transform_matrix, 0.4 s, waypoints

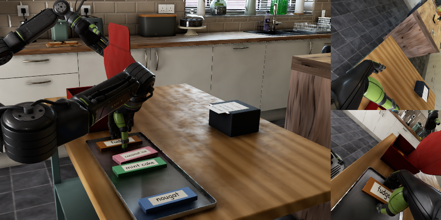R 539 -168 19, 0 1 -100, 0 100 1, 55, tips 15 12 125, 21 81 125, 4 82 125, -12 82 122, -27 83 109. L 665 324 226, 32 -89 -32, -63 -45 63, 96, tips 15 12 123, 21 -106 124, 4 -106 125, -13 -107 122, -28 -104 102. Base. Camera 248 -1030 403, 43 85 -31, 90 -45 1
right matrix: -1.000 -0.005 0.002 0.539 -0.005 1.000 0.006 -0.168 -0.002 0.006 -1.000 0.019; gripper: 0.055; thumb: 0.015 0.012 0.125; index: 0.021 0.081 0.125; middle: 0.004 0.082 0.125; ring: -0.012 0.082 0.122; little: -0.027 0.083 0.109
left matrix: 0.705 -0.635 0.317 0.665 -0.007 -0.453 -0.891 0.324 0.709 0.626 -0.324 0.226; gripper: 0.096; thumb: 0.015 0.012 0.123; index: 0.021 -0.106 0.124; middle: 0.004 -0.106 0.125; ring: -0.013 -0.107 0.122; little: -0.028 -0.104 0.102
base: 0.000 0.000 0.000

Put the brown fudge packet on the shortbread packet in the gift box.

right matrix: -1.000 -0.005 -0.001 0.539 -0.005 1.000 0.007 -0.168 0.001 0.007 -1.000 0.016; gripper: 0.037; thumb: 0.015 0.023 0.125; index: 0.021 0.076 0.125; middle: 0.004 0.072 0.125; ring: -0.012 0.072 0.122; little: -0.027 0.077 0.109
left matrix: 0.705 -0.634 0.317 0.666 -0.008 -0.454 -0.891 0.324 0.709 0.626 -0.325 0.225
